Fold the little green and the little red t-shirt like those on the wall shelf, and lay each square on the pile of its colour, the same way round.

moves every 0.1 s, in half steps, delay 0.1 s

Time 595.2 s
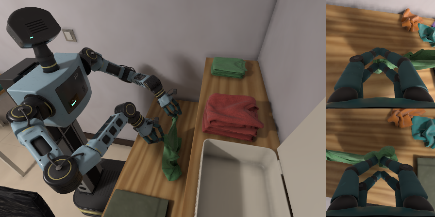C542 R486667385556583499485508402000t519489630i519505631m481505632r481496632e418623318 L510674433558573466469481407000t519503631i519494633m481488630r481502631e432654510

R447552523502500516500 L454548519502502510500
R444550524502500516500 L454546521502502510500
R444548524502500516500 L452544521502502510500
R444548524502500516500 L451544522504500511500
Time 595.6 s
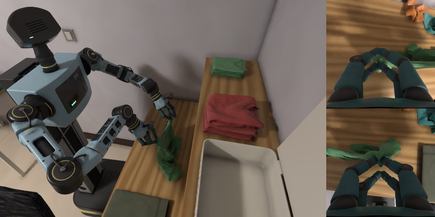C542 R477676389548588499484508402000t519489630i519505631m481505632r481496632e418627320 L502682436554577466470480407000t519503631i519494633m481488630r481502631e426656514

R444546524502500516500 L451542522504500511500
R444544524502500516500 L451542522505500509500
R441542525502498516500 L452540521503502508500
R439540524502498516500 L449538522503502508500e475496528
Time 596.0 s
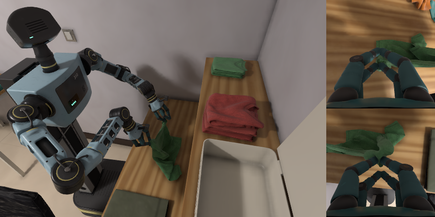C542 R467684393540592500484507402000t519489630i519505631m481505632r481496632e418630321 L494690440550580468470481406000t519503631i519494633m481488630r481502631e421657518

R438540523502500516500 L447538521503500508500e475494528
R438538523502500516500 L447536523505500509500
R437538525502500516500 L447536521505500509500
R439534526502500516500 L447534521505500509500
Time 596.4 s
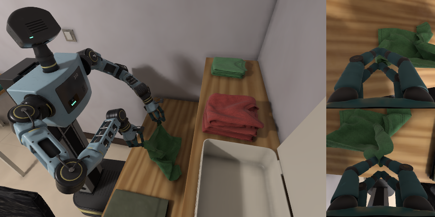C542 R457691397532595501483507402000t519489630i519505631m481505632r481496632e418634323 L485696444546583469471481406000t519503631i519494633m481488630r481502631e416656523

R442534523502500516500 L448534519505500509500
R446532520502500516500 L451532518505500509500
R450530520502498516500 L455530518506500507500
R453528519502498516500 L458528517506500507500
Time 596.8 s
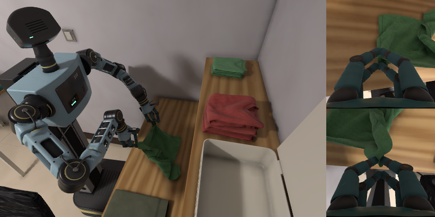C542 R448696401523597502483506402000t519489630i519505631m481505632r481496632e418638325 L477702447542586472472483406000t519503631i519494633m481488630r481502631e412655526

R455528518502500516500 L458528517506500507500
R458530517502500516500 L461526516506500507500
R460528517503500514500 L461526516506500507500
R462526516503500514500 L463524515506500507500
